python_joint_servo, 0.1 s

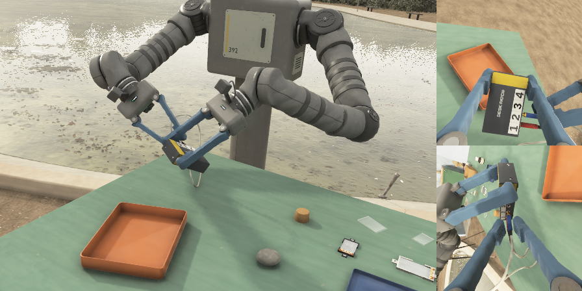R joints 54 19 -44 79 -115 85 -13, 612 50 179, 2 83 -56, 47 -50 -73, 15. L joints 44 33 -39 102 -148 68 4, 682 96 187, 64 -53 -56, -47 -85 26, 59. Camera 1339 522 533, -83 -41 -39, -46 88 6
right.servo_j([0.946, 0.324, -0.769, 1.374, -2.004, 1.486, -0.226])
right.gripper.move(0.015)
left.servo_j([0.776, 0.577, -0.687, 1.776, -2.591, 1.191, 0.077])
left.gripper.move(0.059)

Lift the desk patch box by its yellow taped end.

right.servo_j([0.949, 0.322, -0.771, 1.368, -2.000, 1.490, -0.235])
right.gripper.move(0.000)
left.servo_j([0.778, 0.577, -0.688, 1.777, -2.590, 1.194, 0.078])
left.gripper.move(0.049)
